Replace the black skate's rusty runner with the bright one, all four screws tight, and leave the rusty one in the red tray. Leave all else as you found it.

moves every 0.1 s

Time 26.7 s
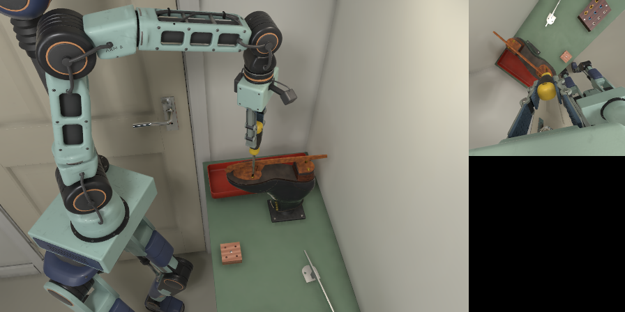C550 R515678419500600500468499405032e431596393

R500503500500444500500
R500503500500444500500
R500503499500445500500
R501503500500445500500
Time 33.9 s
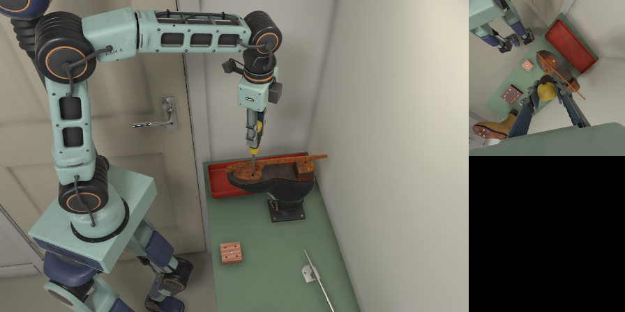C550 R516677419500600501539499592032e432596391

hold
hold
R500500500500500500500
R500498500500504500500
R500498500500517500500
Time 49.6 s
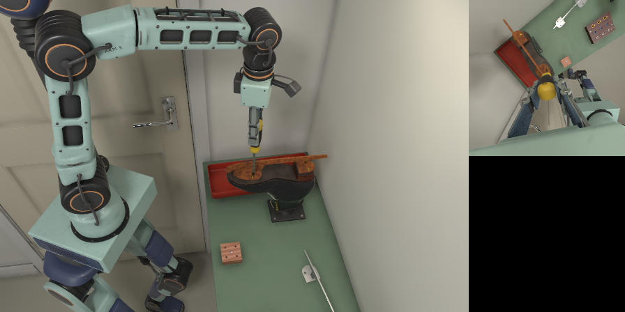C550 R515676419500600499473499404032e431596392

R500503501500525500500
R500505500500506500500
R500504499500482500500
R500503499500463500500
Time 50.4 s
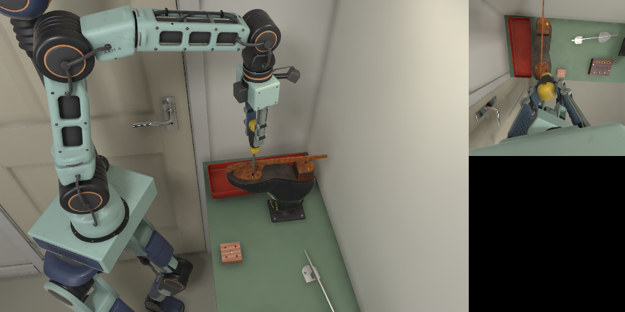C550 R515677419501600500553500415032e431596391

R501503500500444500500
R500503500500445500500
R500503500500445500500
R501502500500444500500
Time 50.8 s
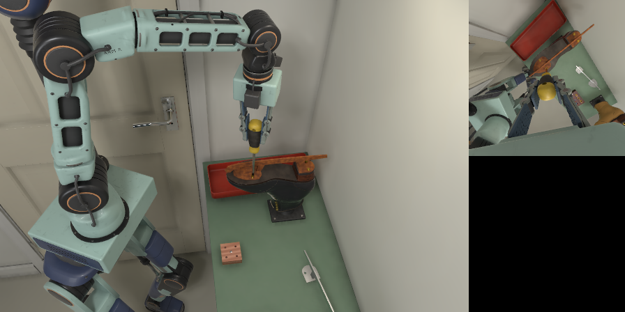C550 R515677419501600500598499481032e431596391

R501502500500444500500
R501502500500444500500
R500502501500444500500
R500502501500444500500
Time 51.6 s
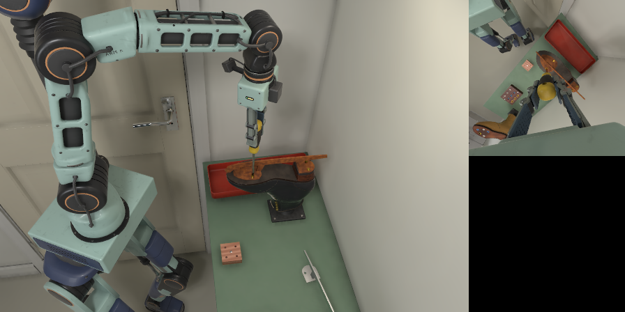C550 R516677419500600501539499592032e432596390

hold
R501502500500499500500
hold
R500498500
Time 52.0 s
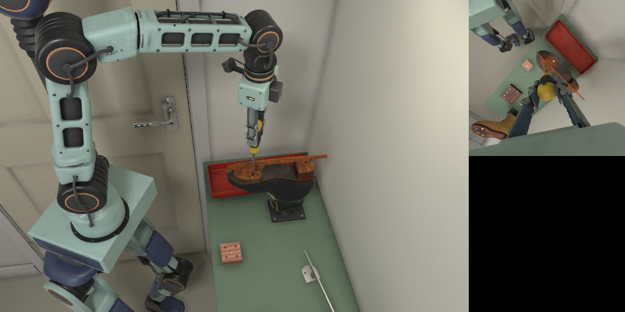C550 R516677419500600501539499592032e432596390

R500495500500501500500
R500492499500508500500
R500492499500517500500
R500491499500529500500
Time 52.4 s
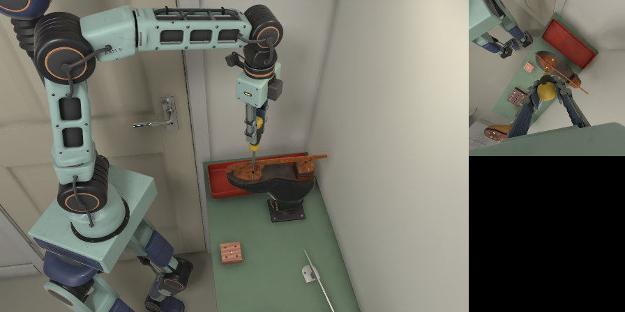C550 R516673419500600501555499583032e432596390

R500488499500538500500
R500486499500544500500
R499487499500544500500
R500487499500544500500
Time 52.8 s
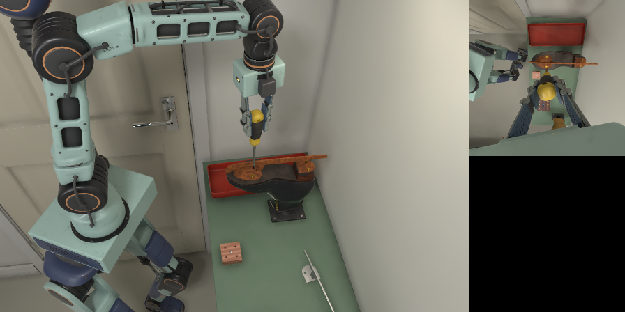C550 R516668418501600500595499533032e431596390

R500487499500545500500
R500488501500545500500
R499491504500545500500
R499494508500545500500
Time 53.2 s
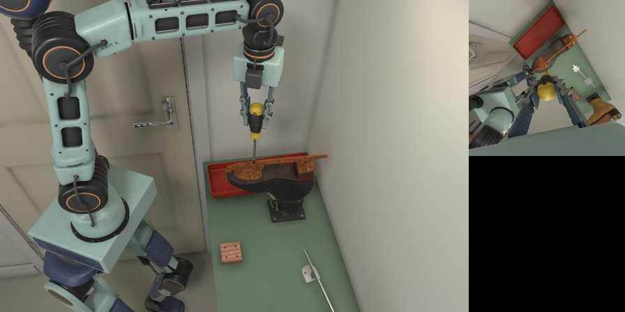C550 R515663420501600500594499465032e431596390

R498498511500545500500
R498500512501545500500
R498500513501544500500
R498500513501545500500
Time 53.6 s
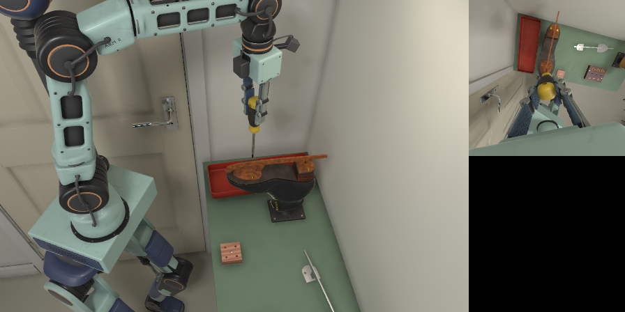C550 R515663425501600500551500414032e432596391

R498500514500545500500
R498501513500545500500
R499503511501544500500
R500506506501545500500
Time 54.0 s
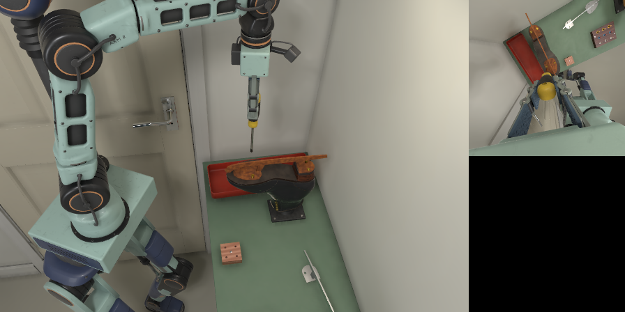C550 R514664430500600500485500401032e433596393

R500510503501545500500
R500512501500546500500
R500513500500546500500e499500505
R500513499500545500500
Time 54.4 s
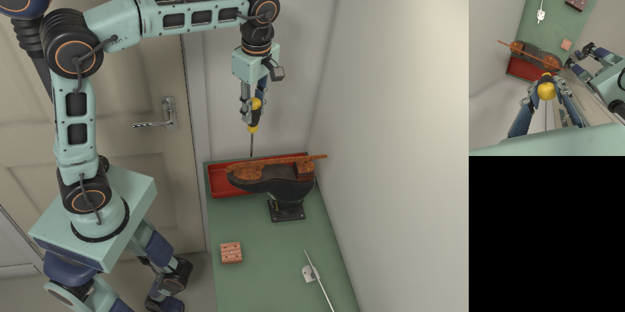C550 R514669431500600500425500434032e433596394

R500513500500544500500
R501512499500543500500
R500513499500541500500
R500510500500530500500
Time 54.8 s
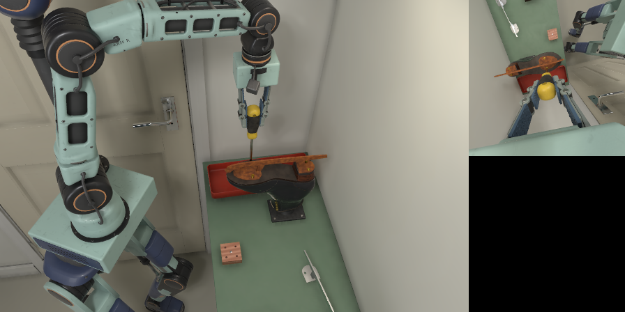C550 R514675430499600500401499490032e433597395

R500508500500519500500
R500505499500509500500
hold
hold
hold
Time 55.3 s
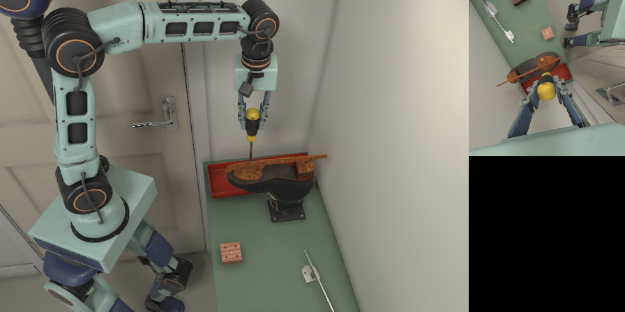C550 R514677430499600500400499502032e433597395

hold
R500500501
R500501501
R500503500
R500503500500501500500
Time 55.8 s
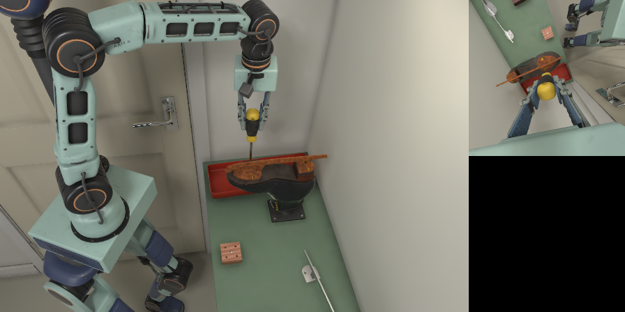C550 R514678430499600500400499502032e433597395

R500503500
R500503500500499500500
R500503500500493500500
R500502500500487500500
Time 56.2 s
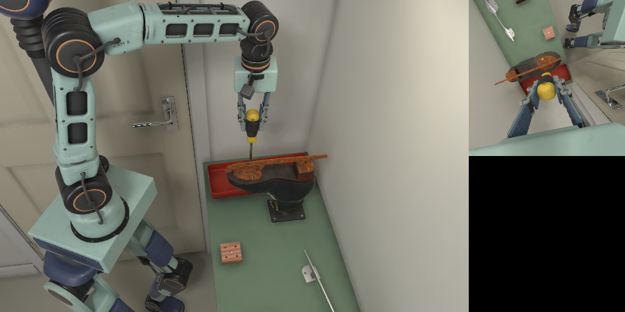C550 R514678430500600500400500495032e433597395

R500502500500485500500
R500502500500482500500
R500502500500471500500
R500502500500459500500
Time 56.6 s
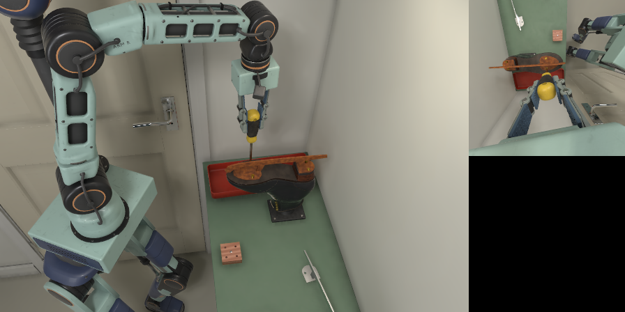C550 R514678430500600500409500459032e433597395

R500502500500451500500
R500502500500447500500
R500502500499445500500
R500502500500445500500
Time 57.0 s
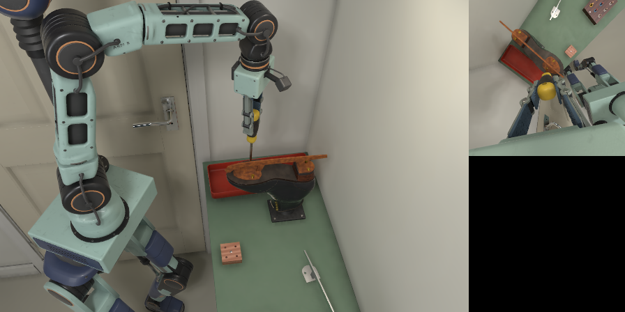C550 R514678430500600499466499406032e434597394

R501502499500445500500
R501502500500446500500
R501502500499445499500
R500502500500444499500
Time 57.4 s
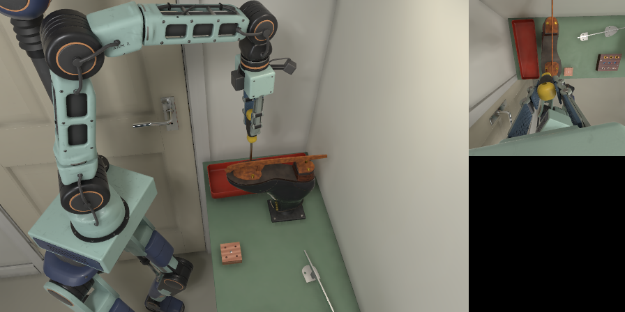C550 R514678430500600500546500411032e434596393

R501502500500444500500
R501502500500444500500
R501502500500445500500
R500502500500445499500
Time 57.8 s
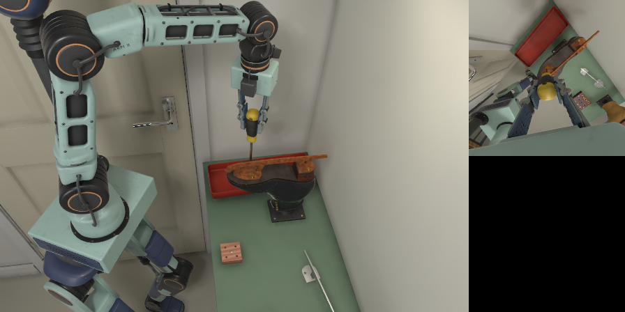C550 R514678430500600500596500473032e434596393

R501501500500445499500
R501501501500444500500
R501501501500445500500
R500501501500445500500
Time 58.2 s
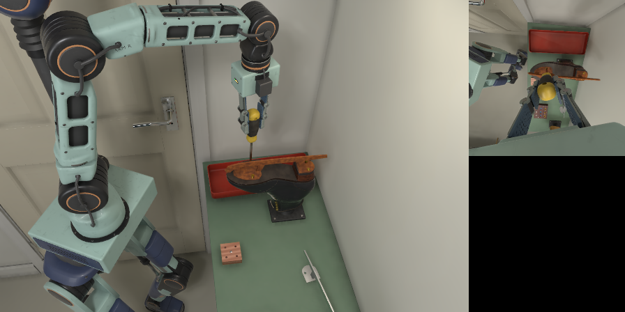C550 R514678430500600501584500554032e434597392

R500501501500446500500
R500501500500446500500
R500501500500449500500
R500501500500455500500
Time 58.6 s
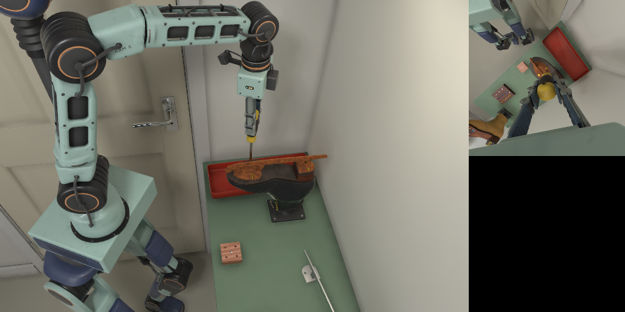C550 R514678430500600501521499598032e435597391

R500501501499474500500
R500501500500491500500
R500501500500498500500
hold
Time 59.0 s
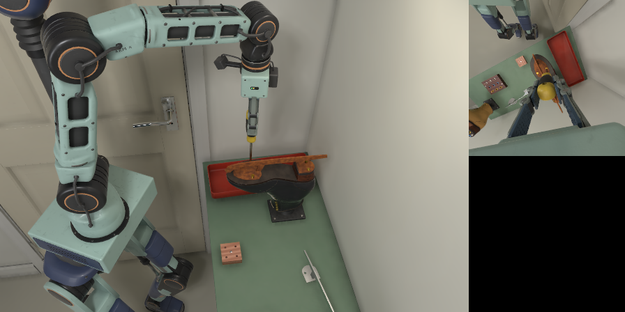C550 R514678430500600501506499600032e435597391

hold
R500499500500501500500
R500497500500504500500
R500497500500517500500
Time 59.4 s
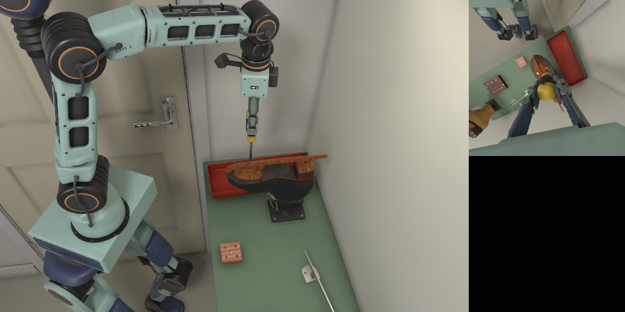C550 R514677430500600501512499599032e435597391

R500499500500532500500
R500500500500544500500
R500500500500551500500
R500500500500552500500
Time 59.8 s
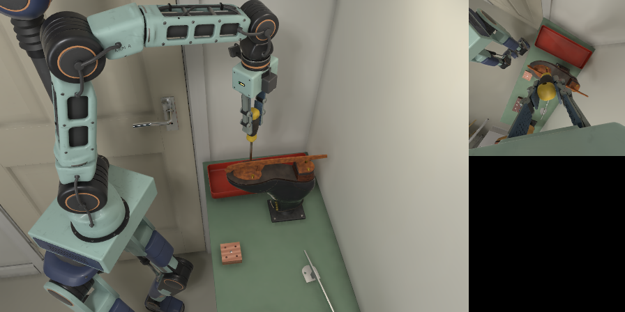C550 R514677430500600501573499569032e434597391

R499500500500555500500
R499500500500554500500
R499500500500554500500
R500500500500554500500
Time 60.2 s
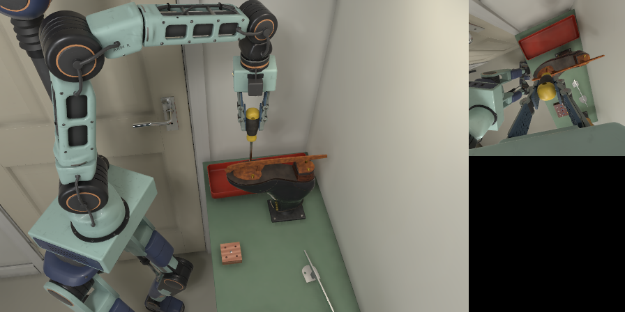C550 R514677430500600500600500493032e434596392

R500499500500554500500
R500499500500555500500
R500500500500555500500
R500500500500555500500
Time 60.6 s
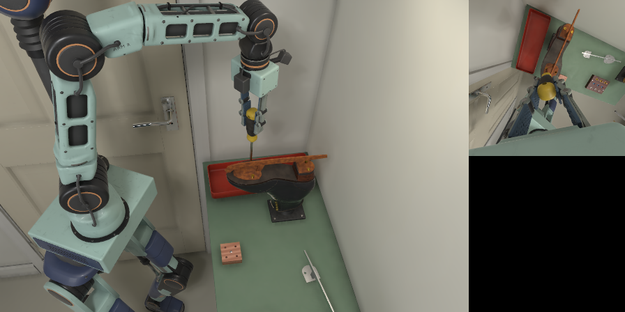C550 R514677430500600500563500422032e434596392

R499500501500554500500
R500500501501555499500
R500500500500554499500
R500499500500555500500e499501505
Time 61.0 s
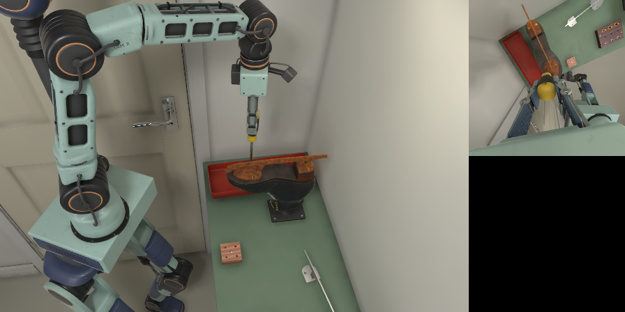C550 R514677430500600499485499401032e434596393

R500500501501554500500
R500500501500555500500
R500500500500554500500
R501500500500554500500
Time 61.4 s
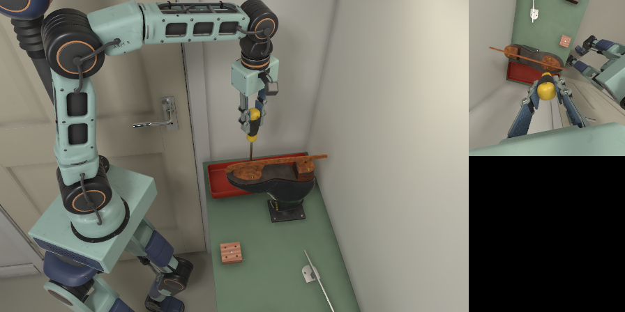C550 R514677430500600500416499445032e433597394

R501500500500553500500
R500500500500546500500
R500500500500537500500
R500502500500523500500
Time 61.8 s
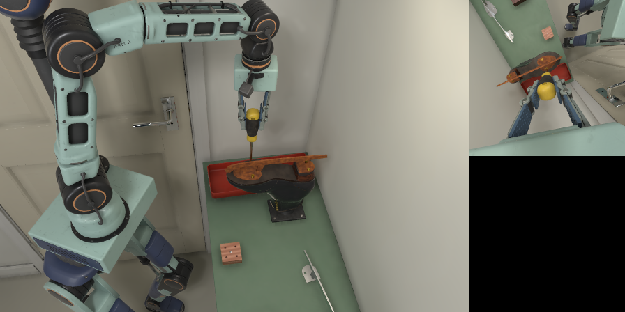C550 R514677430499600500400499506032e434597395

R500504500500505500500
R500503500500484499500
R500502500500467499500
R500502500500455500500
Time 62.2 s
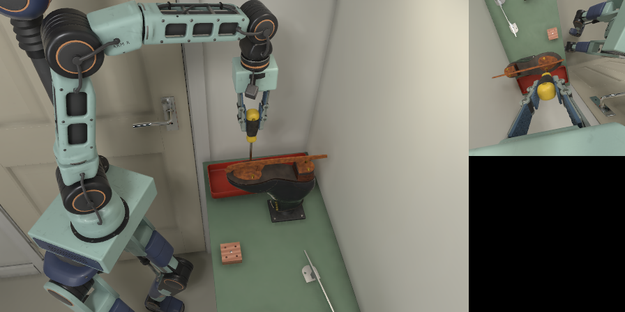C550 R514678430500600500403500476032e433597395

R501502500500448500500
R500502500500445500500
R500502500500444500500
R500502500500444500500
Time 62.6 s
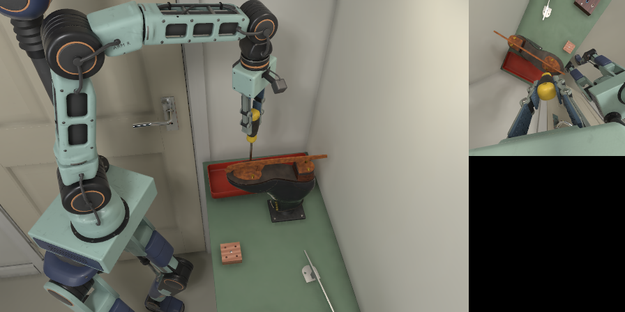C550 R514678430500600499450499413032e434597394

R500502499500444500500
R501502499500444500500
R501502500500444500500
R501502500500444499500
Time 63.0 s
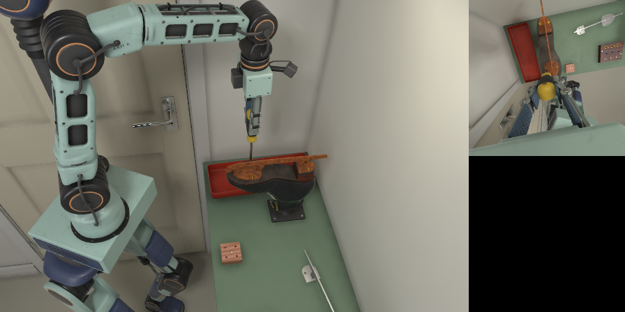C550 R514678430500600500531500405032e434597393

R501502500500444499500
R501502500500445500500
R501502500500444500500
R501502500500445499500
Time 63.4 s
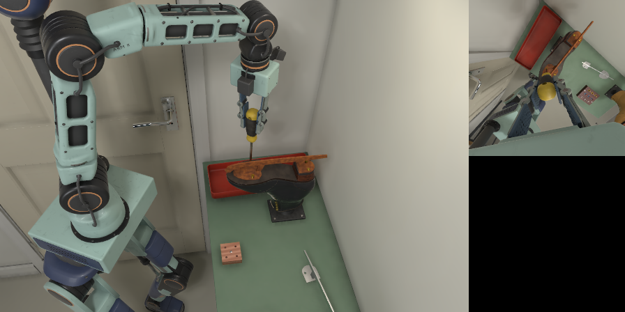C550 R514678430500600500591500459032e434597393

R501502500500443499500
R501502500500444500500
R501502501500445500500
R501502501500444500500
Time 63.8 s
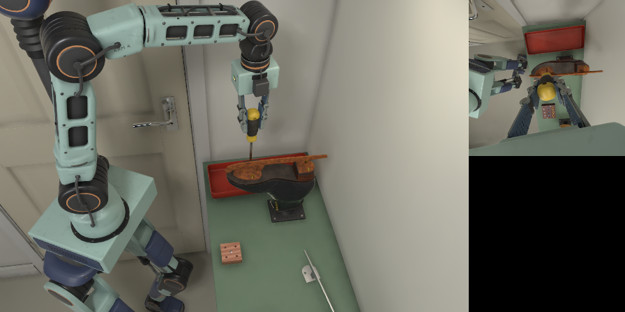C550 R514678430500600500592500540032e434597392

R501502501500445500500
R501502500500444500500
R500502500500444500500
R500502500500452500500
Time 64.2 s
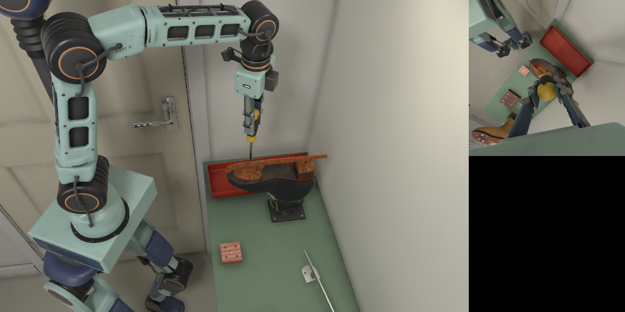C550 R514677430500600501535499594032e435597391

R500502501500459500500
R500502500500475500500
hold
hold
